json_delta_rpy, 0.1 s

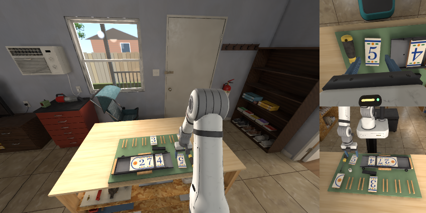R 484 -99 71, -1 1 -100, 2 100 1, 72. Camera 14 136 749, 87 -14 -48, -16 -99 0

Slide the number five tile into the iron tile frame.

{"arm": {"position": {"x": 0.2, "y": -0.4, "z": -0.7}, "rotation": {"roll": 0.0, "pitch": 0.2, "yaw": -0.2}}}
